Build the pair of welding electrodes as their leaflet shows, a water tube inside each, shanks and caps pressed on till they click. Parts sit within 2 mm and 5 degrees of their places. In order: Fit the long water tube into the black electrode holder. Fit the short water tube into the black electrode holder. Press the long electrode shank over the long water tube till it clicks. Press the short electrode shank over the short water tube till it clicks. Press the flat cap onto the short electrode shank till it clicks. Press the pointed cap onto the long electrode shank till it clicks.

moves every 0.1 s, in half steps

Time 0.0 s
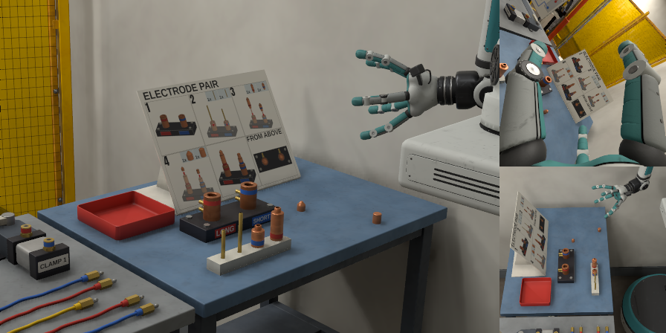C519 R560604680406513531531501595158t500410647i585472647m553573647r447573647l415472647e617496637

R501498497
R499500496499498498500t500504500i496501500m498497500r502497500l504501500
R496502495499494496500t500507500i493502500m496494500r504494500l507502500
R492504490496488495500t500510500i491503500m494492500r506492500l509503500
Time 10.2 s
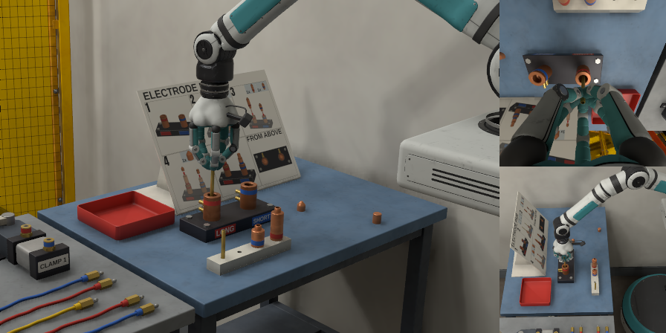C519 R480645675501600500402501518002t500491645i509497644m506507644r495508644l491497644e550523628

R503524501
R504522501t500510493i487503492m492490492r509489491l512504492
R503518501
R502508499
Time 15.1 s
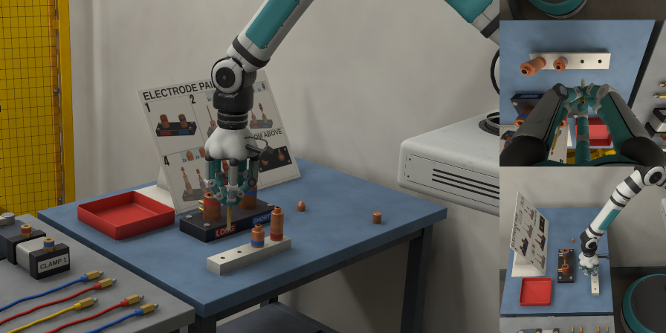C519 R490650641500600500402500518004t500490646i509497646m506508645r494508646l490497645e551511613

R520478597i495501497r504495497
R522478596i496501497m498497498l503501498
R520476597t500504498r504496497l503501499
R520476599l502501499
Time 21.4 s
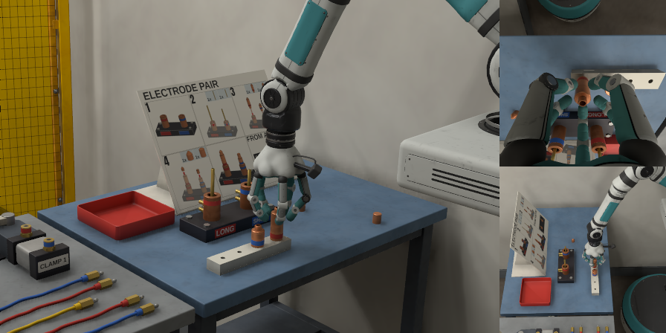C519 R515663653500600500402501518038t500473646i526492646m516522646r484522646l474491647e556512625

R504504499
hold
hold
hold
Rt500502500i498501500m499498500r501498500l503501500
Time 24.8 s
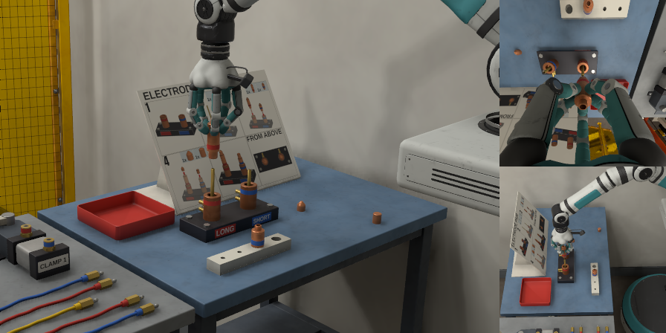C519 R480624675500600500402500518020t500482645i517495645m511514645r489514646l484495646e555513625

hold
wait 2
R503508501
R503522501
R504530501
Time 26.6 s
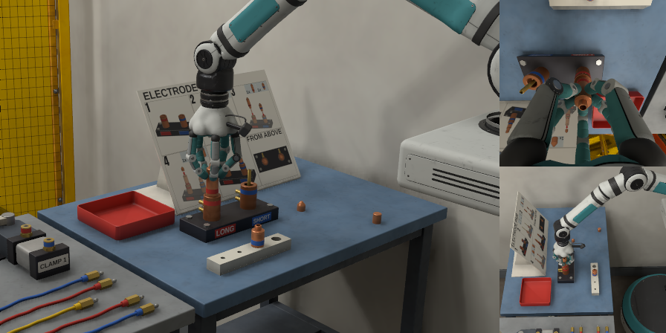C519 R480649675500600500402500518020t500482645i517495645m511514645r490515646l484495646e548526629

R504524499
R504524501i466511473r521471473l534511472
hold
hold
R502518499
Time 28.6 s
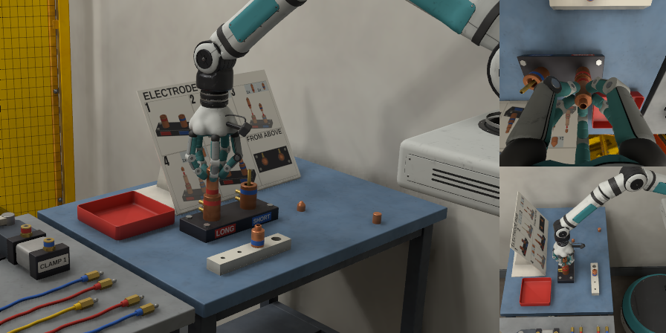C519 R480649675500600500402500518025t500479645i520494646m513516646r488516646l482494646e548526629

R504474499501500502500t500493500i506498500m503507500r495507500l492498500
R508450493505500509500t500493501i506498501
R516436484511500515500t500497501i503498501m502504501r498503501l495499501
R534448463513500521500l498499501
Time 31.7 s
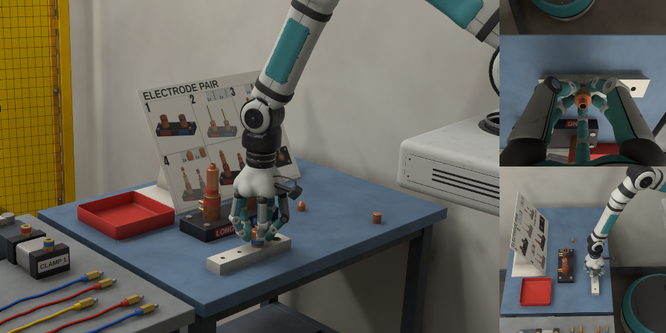C519 R505670644500600500402500518026t500479647i520493647m513518646r488516647l481494647e548518620

Rt500505500i495501500m498496500r504495500l505502500
Rt500499500i500500499m497496500r501499499l501500500
Rt500503499i495502498m498497499r504495497l505502498
Rt500514492i480506488m489485489r513482487l519506488
Rt500524485i468510478m482475478r520472476l531511477
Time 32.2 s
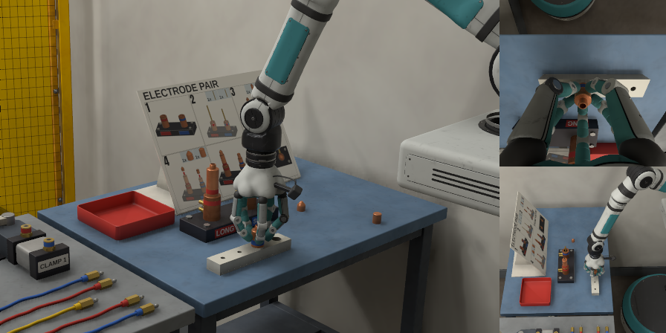C519 R505670644500600500402500518022t500481647i519494647m511515646r489515647l483494647e548518620

Rt500528481i463512470m478471471r523468468l536512469
R502488499t500527482m479472473r523469469l535512471
R503476501
R502454506i463510471
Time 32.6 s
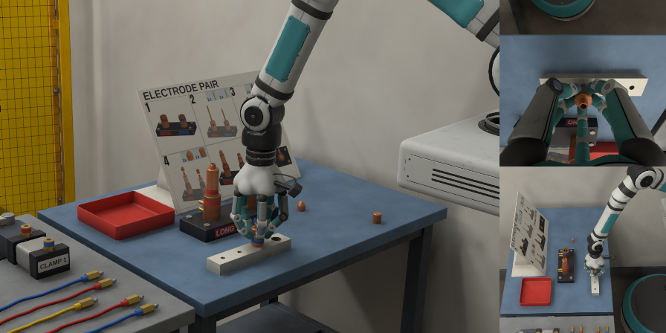C519 R505668644500600500402500518019t500482646i518495646m511514646r489513646l484495646e549517620

R502434512m478472472
R499434536
R495444567
R492452585
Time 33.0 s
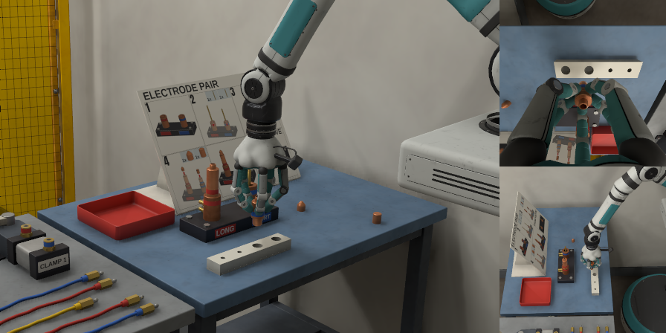C519 R504656652500600500402500518019t500482646i518495646m511514646r489513646l484495646e555510621

R492456589
R492458589r524471470l534511472
R494458589
R494456589
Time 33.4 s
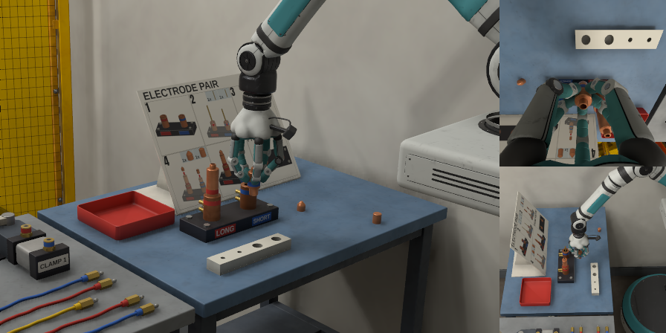C519 R502647671500600500402500518019t500482646i518495646m511514646r490513646l484495646e559511627

R494456589
R494460582500500500500
R495464573
R497472554
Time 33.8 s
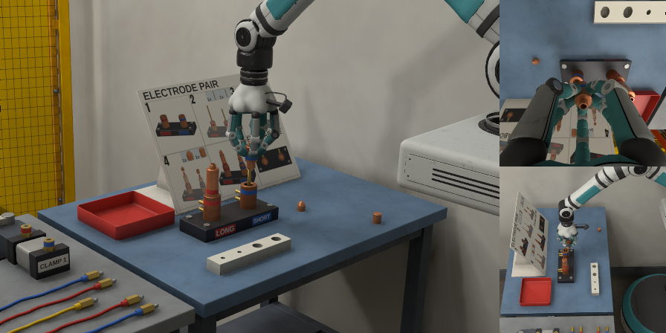C519 R500639689500600500402500518019t500482646i518495646m511514646r490513646l484495646e561515634

R499482534
R501490516i463509470r525471470
hold
R502496499
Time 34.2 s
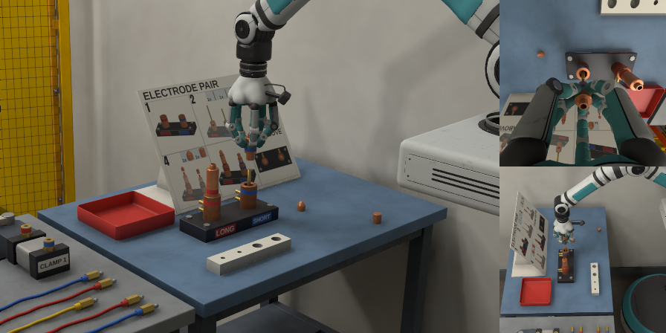C519 R500636694500600500402500518019t500482646i518495646m511514646r490513646l484495646e561516636

hold
hold
R502510499
R503522501
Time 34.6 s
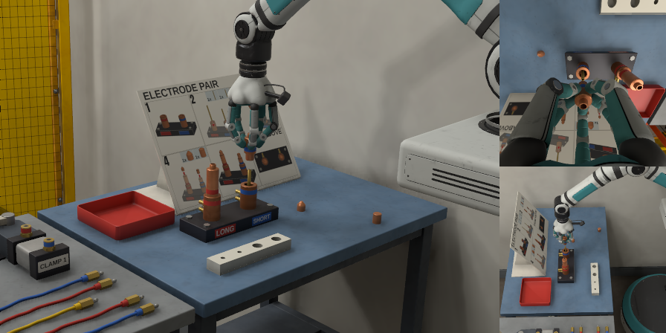C519 R499637694500600500402500518019t500482646i518494646m511514646r490513646l484495646e561517636

R503530501
R503530501
R504538499
R504542499
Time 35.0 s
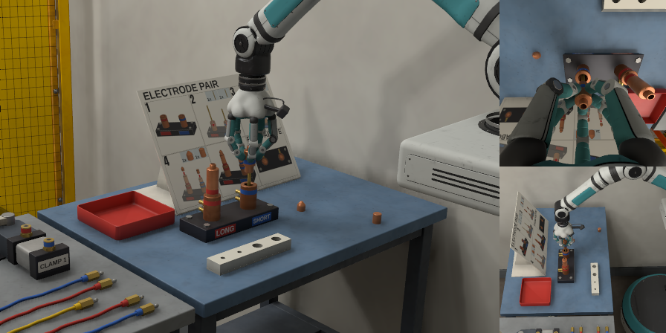C519 R499645694500600500402500518019t500482646i518494646m511514646r490513646l484495646e559521638

R504540499
R503532501
R503528501
R503524501
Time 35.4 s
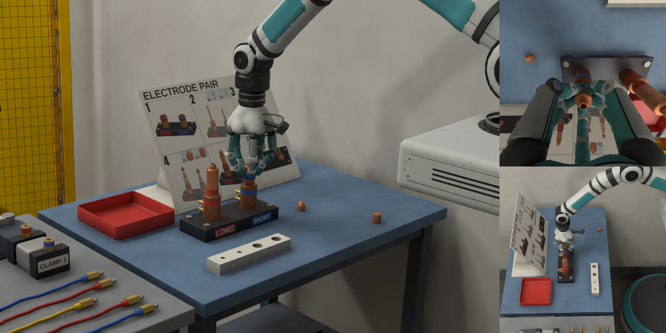C519 R500654694500600500402500518019t500482646i518494646m511514646r490513646l484495646e557526640

R504520499
R504516499
R504522499i463508471m477472472r525472471l534511473
R504526499
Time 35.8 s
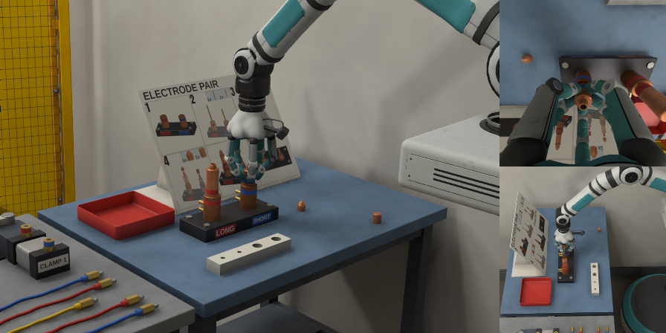C519 R500656694500600500402500518019t500482646i518494646m511514645r490513646l484495646e556528640

Ri464512471m479472473r523469470l534512472
R504526499
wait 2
R504520499
R502514499
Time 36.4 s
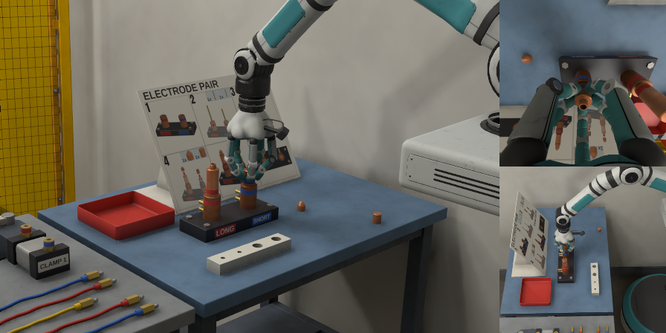C519 R500656694500600500402500518019t500482646i518495646m511514645r490513646l484495645e556528640

R502508499
R502502499
R502496499
R502492499
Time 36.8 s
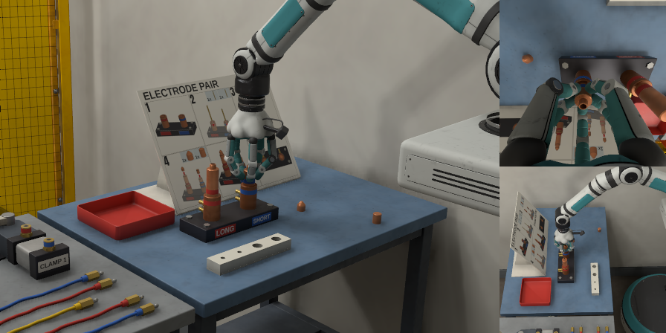C519 R500655694500600500402501518019t500482646i518495646m511514645r490513646l484495646e556527640

hold
hold
R502496499t500514492i480506488m488484488r513483487l519506488
Rt500499500i499500500m500499500r500499500l501500500
R502498499i501500500m500501500r500501500l499500500
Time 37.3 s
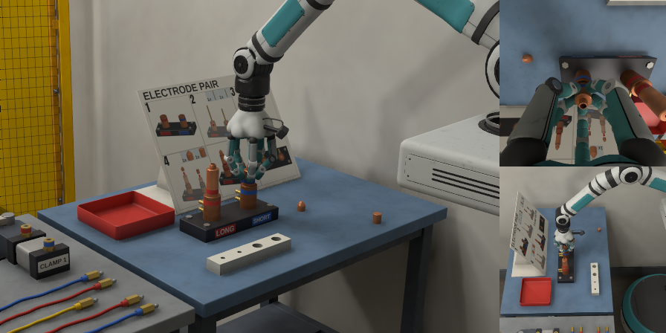C519 R499655694500600500402500518023t500479647i520494647m513515646r489514647l482494647e556527640

hold
Rt500500499m500500499r500500499l500500499
Ri500500499m500500499r500500499l500500499
R504490499t500496499i504499499m503503499r497503499l496499499
R504474501501500502500t500492500i507498499m505507500r494509499l491498499
R513448500506500506500i506498500m504507501l491498500
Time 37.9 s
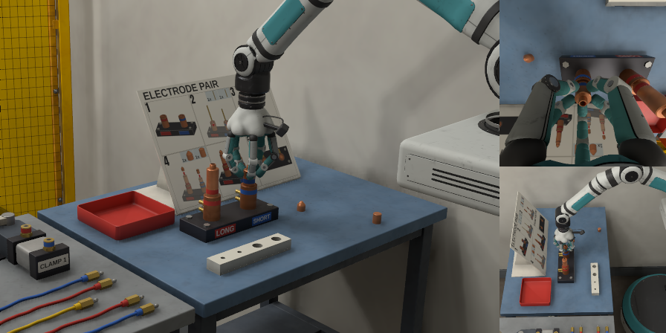C519 R499653694500600500402500518031t500475646i523493646m515518645r486518646l479493645e557525639

R527434497513500513500t500497501m502504501r497505501l494498501
R554444497519500519500i501499501l498499501
R582468498524500521500
R597500499523500520500
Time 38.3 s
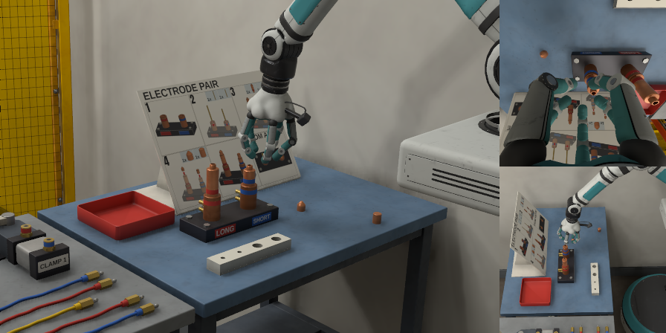C519 R510642694487598514403485517040t500472647i527491647m517522646r483523647l473491646e568508633

R599524499520500515500
R597536499513502506500
R595538500506502498500
R595538500499500492500
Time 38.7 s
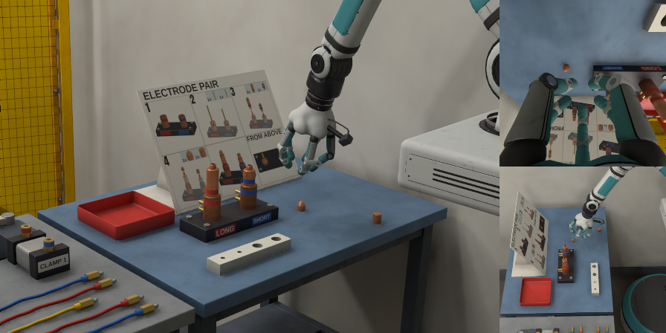C519 R530649694481595524404477515040t500472647i527491647m517522646r483523647l473491646e576504634

R596538502494500489500
R594536502490502489500
R593536501487502487500
R594538502482500485500
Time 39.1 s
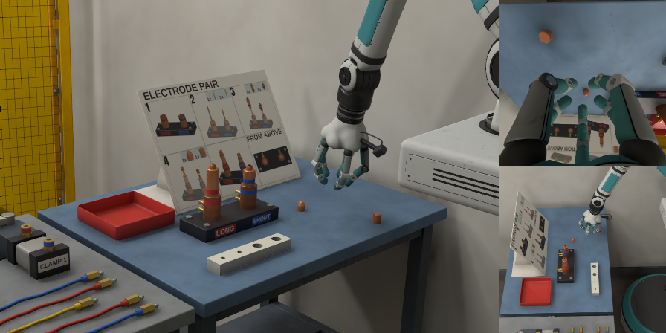C519 R548656694488597519403485517040t500472647i527491647m517522646r483523647l473491646e582506641

R594538502478500484500
R587534502478500486500
R575528502482500489500
R554520499487500494500
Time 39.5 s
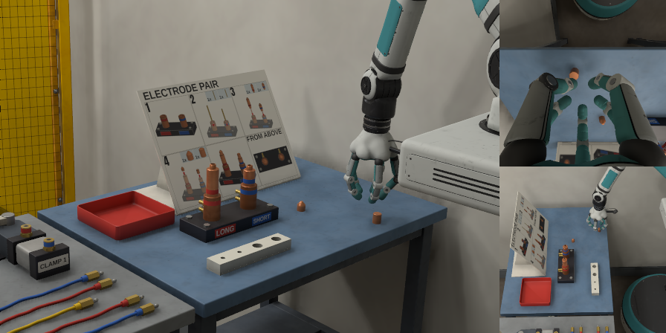C519 R570665695499600502402498518040t500472647i527491647m517522646r483523647l473491646e588512649

R534512499
R516504497
hold
hold
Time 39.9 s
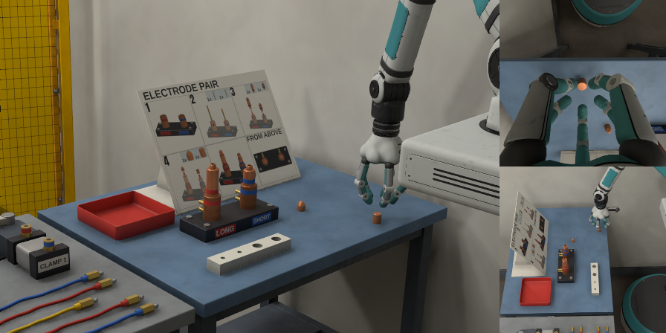C519 R574667694500600500402500518040t500472647i527491647m517522646r483523647l473491646e590513651

hold
R502498499
hold
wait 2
R500510500t500504500i496501500m498498501r503497500l503501501
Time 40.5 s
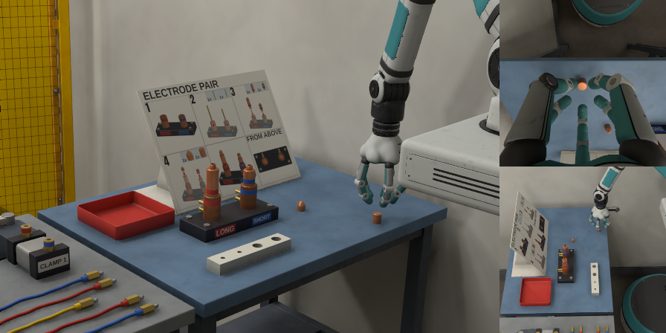C519 R574667695500600500402500518040t500472647i527491647m517522646r483523647l473491646e590513651

R501524502t500505500i495502500m497497501r504495500l504501501
R501540502m497497500l505502500
R501548504t500503499i495502498m497496498r503495498l505502498
R500542500t500508496i488504494m493490494r507490494l512504494
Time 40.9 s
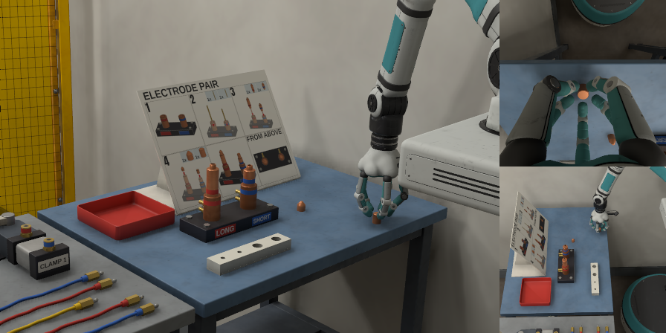C519 R574676695500600499402500518028t500478646i521493646m513518646r487517646l479493646e588519656

R502528499t500501500i499500500m499499500r500501500l501500500
R501514497t500498502i503499502r498503502
Rt500496502i506498503m503504503r496505503
Ri503499501r498502501
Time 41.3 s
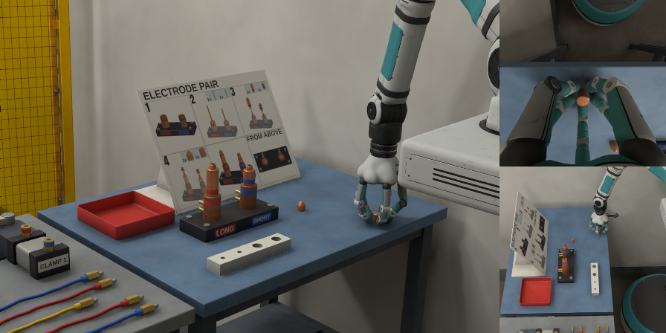C519 R574679695500600500402500518029t500478647i521493647m513518646r487518647l479493646e587523657

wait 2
Rt500502500i498500500m499499500r501498500l501501500
Rt500505500i496501500m497496500r503496500l504502500
Ri496502500
Rt500505500i495502500m497496500r503496500l505501500
